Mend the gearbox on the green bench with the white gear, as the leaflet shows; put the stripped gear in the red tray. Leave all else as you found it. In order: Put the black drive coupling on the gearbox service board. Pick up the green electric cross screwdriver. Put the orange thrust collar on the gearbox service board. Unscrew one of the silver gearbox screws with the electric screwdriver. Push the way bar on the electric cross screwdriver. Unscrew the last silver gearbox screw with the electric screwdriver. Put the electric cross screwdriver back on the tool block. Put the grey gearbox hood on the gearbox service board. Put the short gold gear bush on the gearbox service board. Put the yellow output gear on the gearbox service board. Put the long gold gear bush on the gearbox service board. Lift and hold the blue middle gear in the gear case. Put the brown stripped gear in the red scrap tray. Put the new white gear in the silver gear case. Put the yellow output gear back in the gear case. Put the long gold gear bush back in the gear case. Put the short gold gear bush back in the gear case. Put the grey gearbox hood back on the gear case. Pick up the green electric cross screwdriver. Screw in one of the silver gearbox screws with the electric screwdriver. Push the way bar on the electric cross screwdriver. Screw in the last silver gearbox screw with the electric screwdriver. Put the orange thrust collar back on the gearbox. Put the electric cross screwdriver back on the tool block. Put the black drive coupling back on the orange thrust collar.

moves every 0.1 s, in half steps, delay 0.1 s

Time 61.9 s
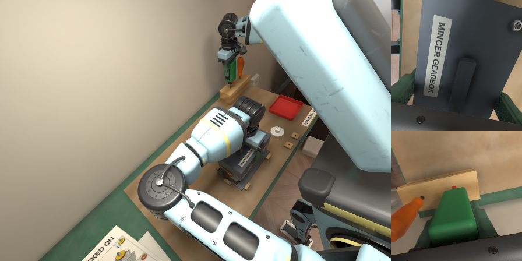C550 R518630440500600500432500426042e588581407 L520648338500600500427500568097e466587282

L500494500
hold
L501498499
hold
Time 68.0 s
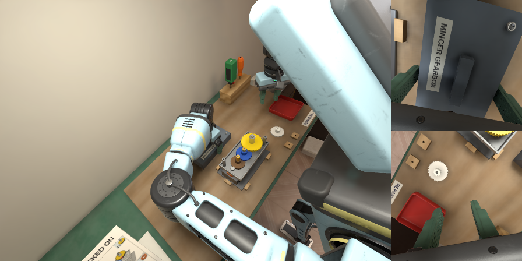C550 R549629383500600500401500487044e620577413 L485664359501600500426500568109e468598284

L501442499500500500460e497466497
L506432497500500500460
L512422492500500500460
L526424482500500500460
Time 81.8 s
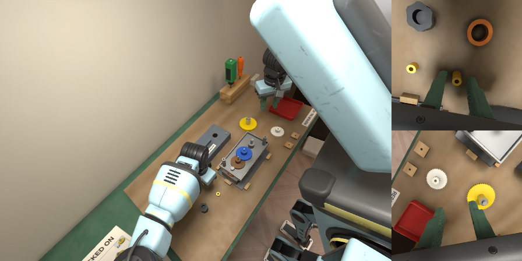C550 R548635379500600500401500487038e617578414 L477666318500600500427500568031e454597245

L517408507e498452507
L533402516e503446527
L553410525e508450544
L572432535
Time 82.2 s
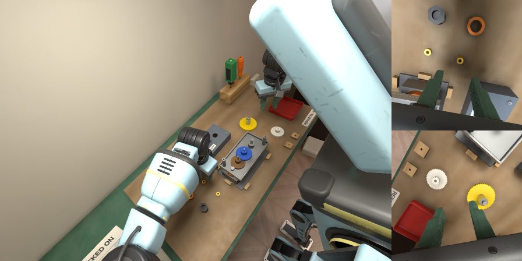C550 R548635379500600500401500487038e617578414 L481647319500600500426500568041e453588247

L589456541
L597478545
L600496548
L597510545e535496587
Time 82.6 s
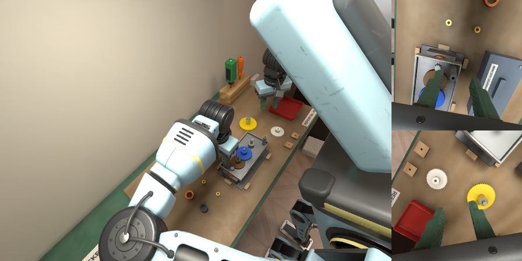C550 R548635379500600500401500487038e617578414 L499636328500600500426500568041e457582263

L583516538
L558514528
L535510517
hold
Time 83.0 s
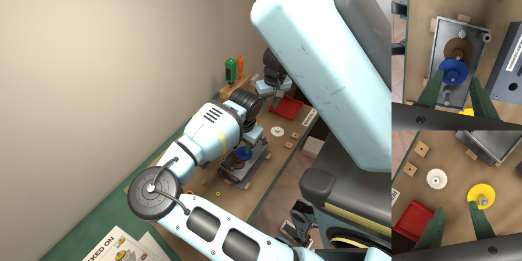C550 R549635379500600500401500487038e617578414 L517639336500600500426500568041e465582279

L503500500
hold
L500500500
L499504501
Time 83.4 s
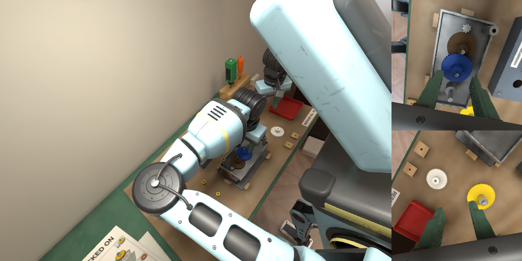C550 R548635379500600500401500487038e617578414 L519639337500600500426500568041e465582281

L500514500
L500524500
L500530500
L500532500
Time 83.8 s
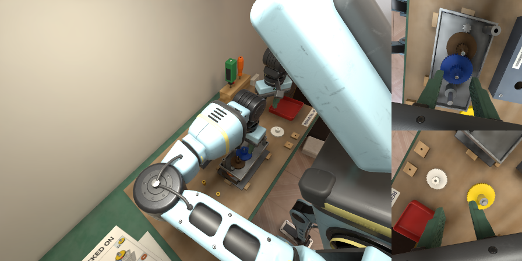C550 R548635379500600500401500487038e617578414 L519642337500600500426500568041e465584281

L500530500
L500522500
hold
L501502499
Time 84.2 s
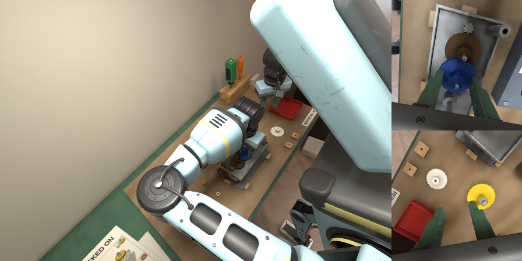C550 R548635379500600500401500487038e617578414 L519648337500600500427500568041e465588281

L500500500500500500460
L500500500500500500460
L500500500500500500462
hold
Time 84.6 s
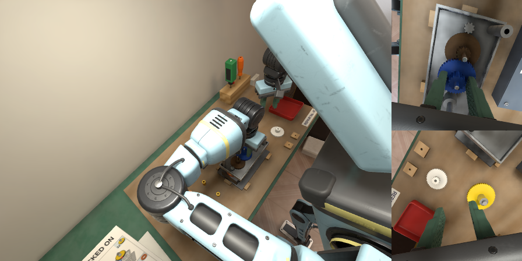C550 R548635379500600500401500487038e617578414 L519648337500600500427500568023e465588281

hold
L500490500
L500478500
L500464500
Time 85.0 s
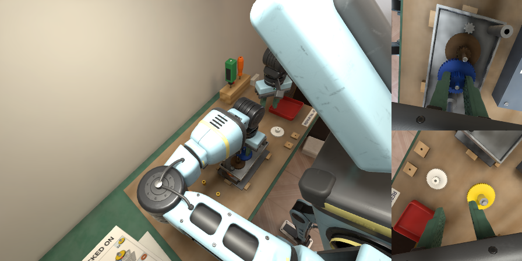C550 R548635379500600500401500487038e617578414 L519648337500600500427500568021e465587281

L500454500e501468499
L500450500
R499500499500500500497 L500452500
R492500491 L492460491
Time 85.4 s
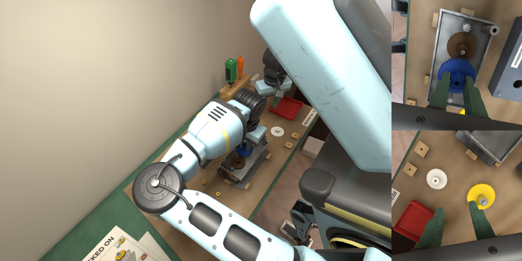C550 R548635379500600500401500487038e617578414 L519638337500600500427500568021e465582281

R484500479 L480470481
R467500457 L458482462
R450500435 L438494443
R439500420 L427502431
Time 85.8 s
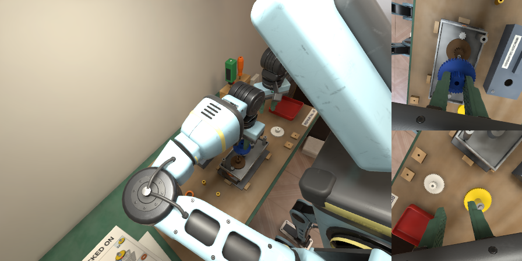C550 R545635374500600500401500487035e611578413 L514632333500600500427500568021e462579275

R435500416e397486469 L424506428e464504398
R435500416 L424506428
R438500416 L424504428
R436500415 L422506428
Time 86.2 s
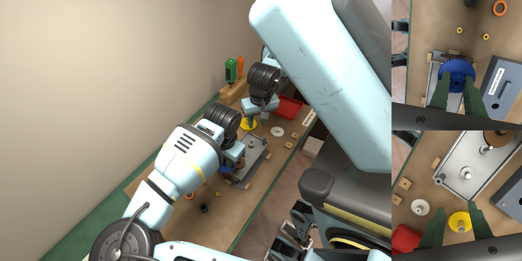C550 R531635356500600500401500487035e589575407 L498632317500600500426500568021e455580253

R434500414 L422506428
R438502419e418496439 L426506430e502508398
R444508429e431496441 L431506436e509504411
R461514451 L449504452
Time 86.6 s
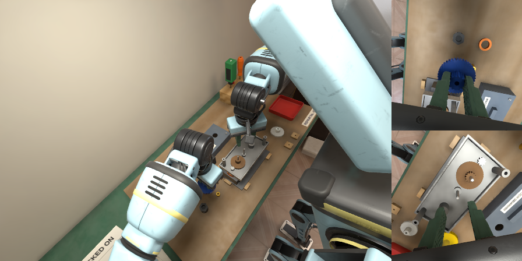C550 R517635338500600500401500487035e568575394 L481634302500600500427500568021e453583229

R480518475 L466502469
R492512491 L482500486
R499506499
L500500500
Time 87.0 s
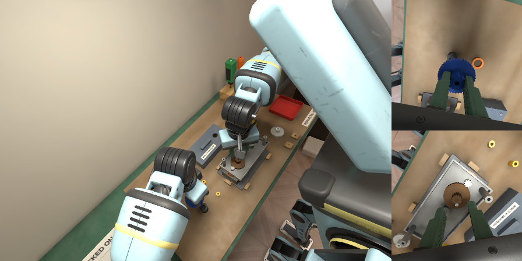C550 R511638331500600500401500487035e561576388 L473634294500600500427500568021e455584219

hold
hold
R500510500
R500524500
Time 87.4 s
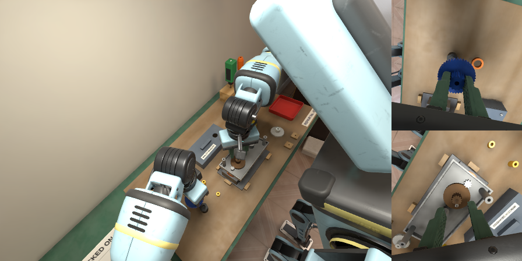C550 R511638331500600500401500487035e561576388 L473634294500600500427500568021e455584219

R500538500
R500544500
R500540500
R501532499
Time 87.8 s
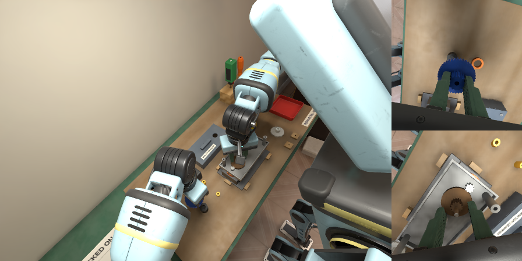C550 R511647331500600500401500487035e561580388 L473634294500600500427500568021e455584219

R500516500
R500506500
hold
R500500500500500500465
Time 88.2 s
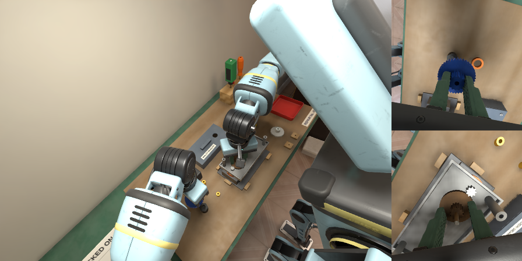C550 R511650331500600500401500487035e560583388 L473634294500600500427500568021e455584219

hold
hold
hold
hold
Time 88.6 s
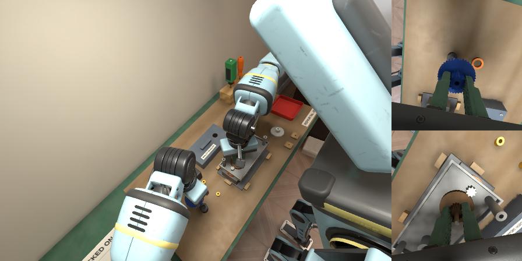C550 R511650331500600500401500487017e560583388 L473634294500600500427500568021e455584219

R500488500
R500472500
R500456500
R500448500
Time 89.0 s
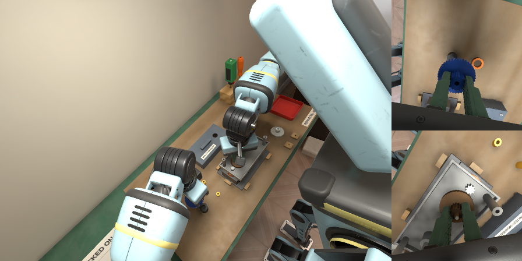C550 R511646331500600500401500487017e561581388 L473634294500600500427500568021e455584219

R500444500
R501444501
R505444506
R513446515
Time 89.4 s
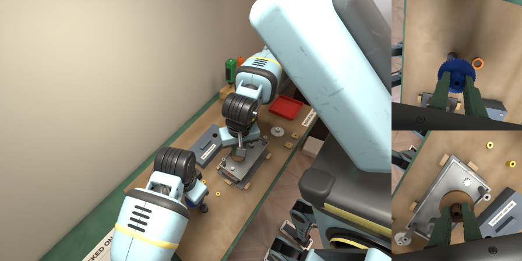C550 R511634331500600500401500487017e562575388 L473634294500600500427500568021e455584219

R528458534e537470526
R544474552e554482542
R559496565e565502552
R566512573e579510558
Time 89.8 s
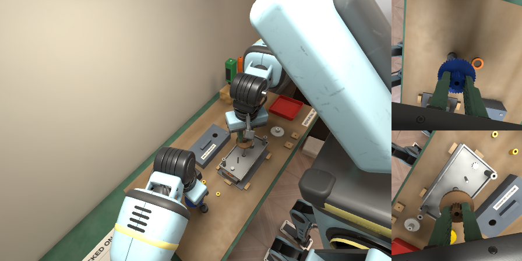C550 R518626339499600500401499487017e570570394 L473634294500600500427500568021e455584219

R568524576
R568530576
R567534574
R566534573
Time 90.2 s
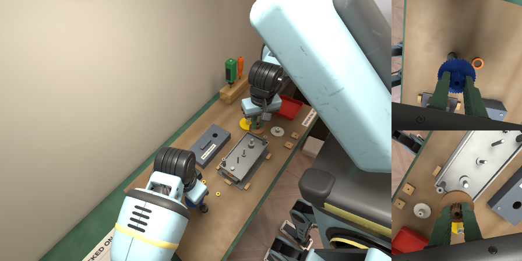C550 R533631356499600500401499487017e588574406 L473634294500600500427500568021e455584219

R566534573e596522529
R566534573e602522524
R567534574e607524517
R567536574e604524508
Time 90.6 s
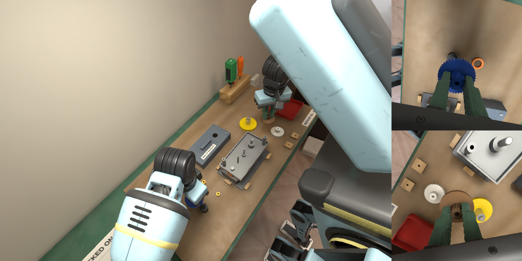C550 R548639372500600500401499487017e610580413 L473634294500600500427500568021e455585219

R566536573e603524501
R564534571e597522494
R566534573e596520486
R567534574
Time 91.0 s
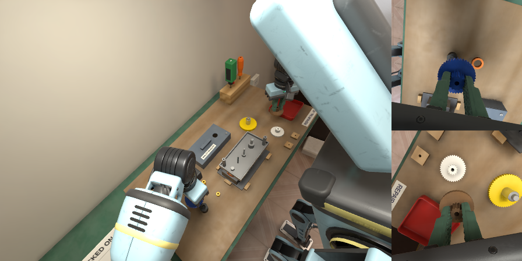C550 R563647388500600500401500487017e632585413 L473635294500600500427500568021e455584219

R563532570
R559532565
R544524552
R529516533
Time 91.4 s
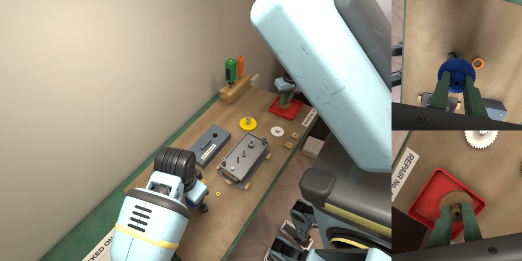C550 R576654403500600500401500487017e651589409 L473634294500600500427500568021e455584219

R515506516
hold
R499500501
hold
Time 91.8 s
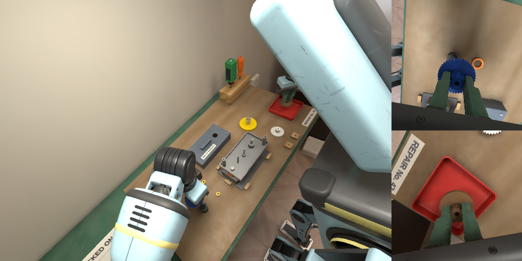C550 R579655406500600500401500487017e655590407 L473634294500600500426500568021e455584219

hold
R501512499
R501526499
R500536500
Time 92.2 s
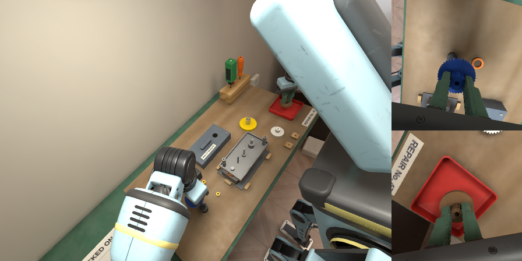C550 R579657406500600500401500487017e655590407 L473634294500600500427500568021e455584219

R500538500
R500532500
R500524500
R500516500
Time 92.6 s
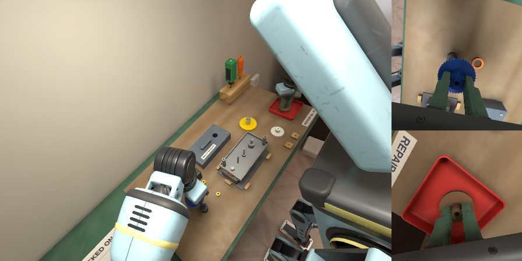C550 R579665406500600500401500487017e654592408 L473634294500600500427500568021e455584219

hold
hold
R500500500
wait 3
R500500500500500500518
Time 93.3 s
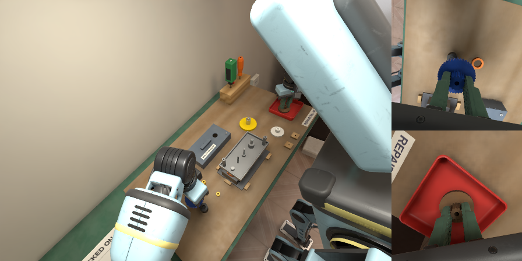C550 R579666406500600500401500487017e654593408 L473634294500600500427500568021e455584219

hold
hold
hold
R500496500
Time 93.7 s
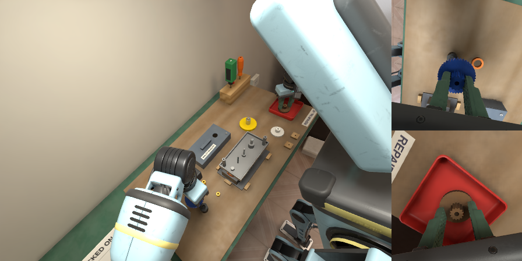C550 R579666406500600500401500487035e654593408 L473634294500600500427500568021e455584219

R500476500
R499456499
R493450490
R487458474
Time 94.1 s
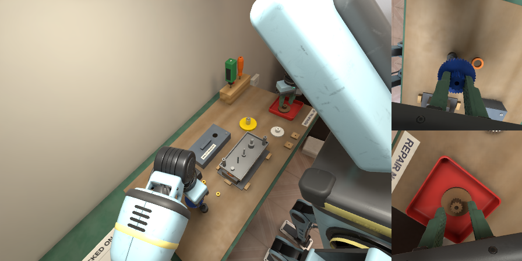C550 R579659405500600500401500487035e654591407 L473634294500600500427500568021e455584219

R473474449
R460492426
R452508414e431500525
R452518411e415502523
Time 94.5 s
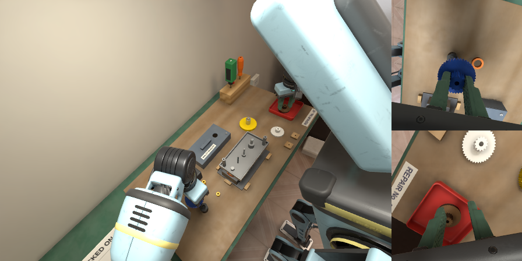C550 R572655393500600500401500487035e648591410 L473634294500600500427500568021e455584219

R454522413
R459522421
R470516443
R482510465
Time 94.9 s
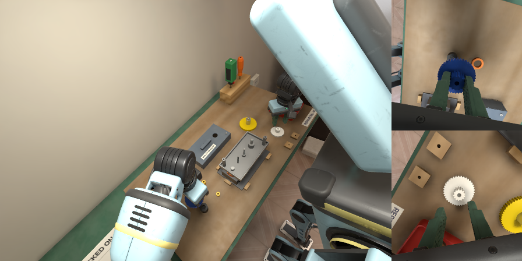C550 R562659375500600500401500487035e629592414 L473634294500600500426500568021e455584219

R492504485
R499502496
hold
hold
R503512503
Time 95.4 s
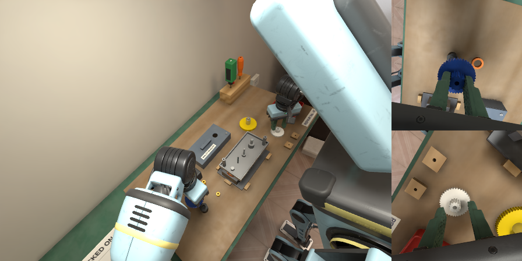C550 R561660372500600500401500487035e624594414 L473634294500600500427500568021e455584219

R506524503
R506528503
R501526501
R500516500
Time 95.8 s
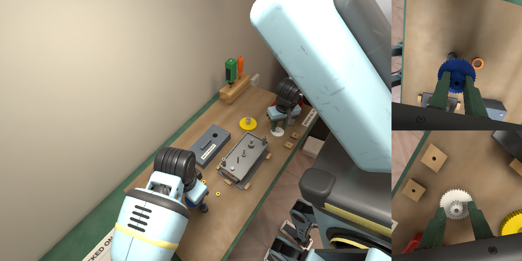C550 R561664373500600500401500487035e625596414 L473634294500600500427500568021e455584219

hold
R500500500
R500500500500500500465
hold
hold
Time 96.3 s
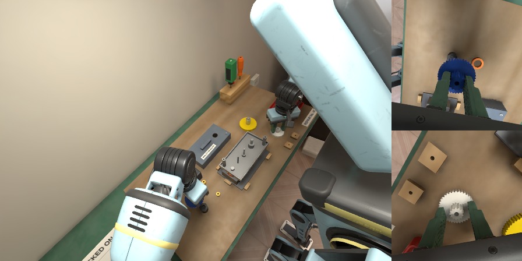C550 R561667373500600500401500487034e624597414 L473634294500600500427500568021e455584219

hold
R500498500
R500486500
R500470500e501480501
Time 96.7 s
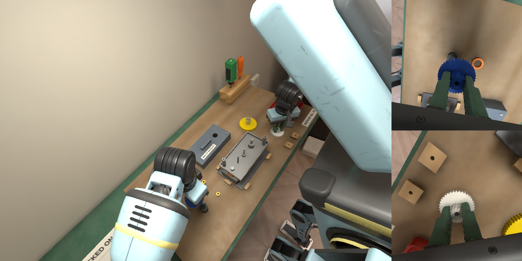C550 R561666373500600500401500487017e624597414 L473634294500600500427500568021e455584219

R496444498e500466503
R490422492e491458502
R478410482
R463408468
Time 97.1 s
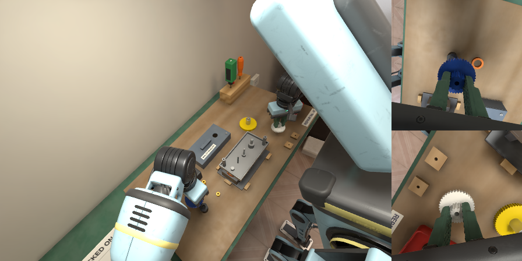C550 R560655372500600500401500487018e624590414 L473634294500600500427500568021e455584219

R446418455
R432434446
R422452438e392464479
R418466434e391466469
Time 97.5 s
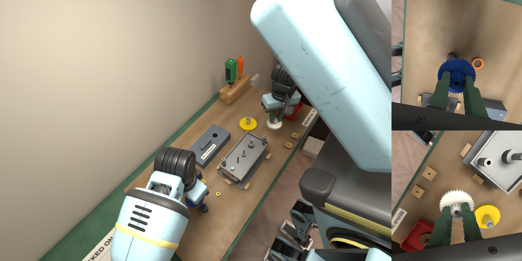C550 R549637363500600500401500487017e607582413 L473634294500600500427500568021e455584219

R416478431
R414488429
R413496428
R416502431
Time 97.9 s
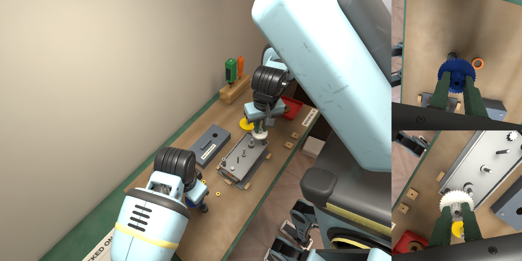C550 R531631348501600500401501487017e583576404 L473635294500600500427500568021e455584219

R421508434
R432514443e432500443
R454520464
R475522482
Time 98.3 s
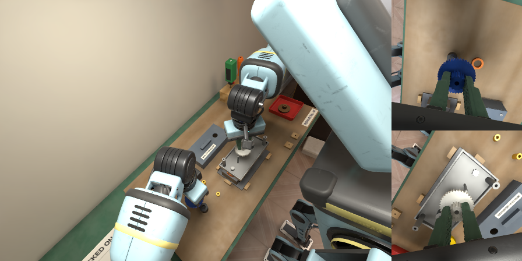C550 R514633333501600500401501487017e564577391 L473634294500600500427500568021e455584219

R490516495
hold
R501502501
hold
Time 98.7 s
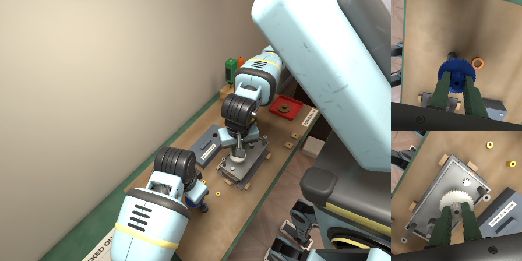C550 R510636331500600500401500487017e561578388 L473634294500600500427500568021e455584219

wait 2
R501502501
R503504503
R503508503
R500510503
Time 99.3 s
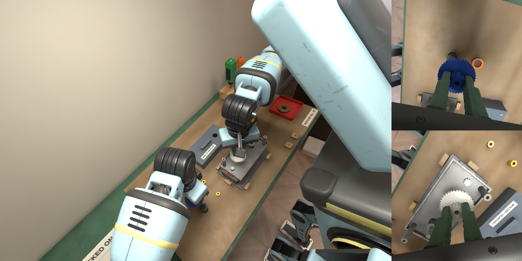C550 R511637331500600500401500487017e562579389 L473634294500600500427500568021e455584219

R499514501
R500520500
R500500500
hold
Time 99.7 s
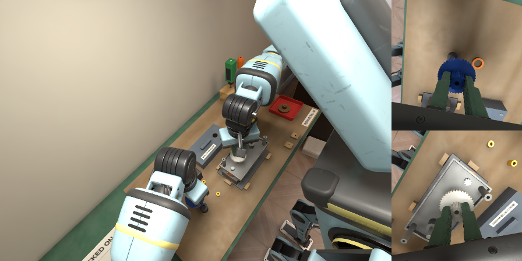C550 R511637331499600500401499487017e562579389 L473634294500600500427500568021e455584219

hold
R500500500
hold
hold
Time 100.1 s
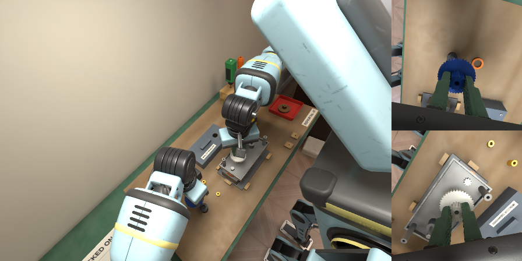C550 R511637331500600500401500487017e562579389 L473634294500600500427500568021e455584219

R500502500
R500504500
R501506501
R501508501
hold
R500506500
hold
R500506503
